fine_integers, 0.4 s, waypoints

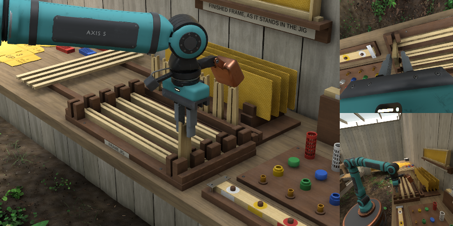R 500 -424 952, 0 0 -100, 30 96 0, 26. Base. Camera -499 -1037 1550, 76 50 -43, 54 -84 -2
49980,-42426,95194,4701,31050,30,2585,0,0,0

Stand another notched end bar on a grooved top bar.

51756,-42336,102121,2011,31347,49,2585,-3,5,-1
